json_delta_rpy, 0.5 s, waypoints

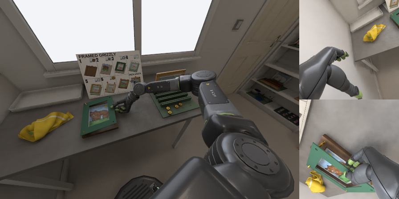R 546 -121 56, 28 95 -16, 3 -18 -98, 0, tips 14 39 124, 22 52 125, 5 51 125, -10 43 56, -22 42 50. L 298 407 348, 0 0 -100, -100 0 0, 96, tips 15 12 123, 21 -106 124, 4 -106 125, -13 -107 122, -28 -104 102. Base. Head -36 41. Camera 109 -49 540, 55 -45 -71, -59 -81 6

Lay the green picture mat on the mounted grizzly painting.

{"right": {"position": {"x": 0.2, "y": -0.7, "z": -8.1}, "rotation": {"roll": -8.4, "pitch": 2.6, "yaw": -0.1}, "thumb": {"thumb_x": 0.5, "thumb_y": 28.0, "thumb_z": -14.0}, "index": {"index_x": -2.1, "index_y": -12.3, "index_z": -5.4}, "middle": {"middle_x": -0.4, "middle_y": -15.0, "middle_z": -8.9}, "ring": {"ring_x": -0.1, "ring_y": 0.3, "ring_z": -0.2}, "little": {"little_x": 0.4, "little_y": 0.0, "little_z": 0.0}}, "left": {"position": {"x": 0.2, "y": 0.3, "z": -0.1}}, "base": {"forward": 0.0, "left": 0.1, "turn_left": 0.0}}
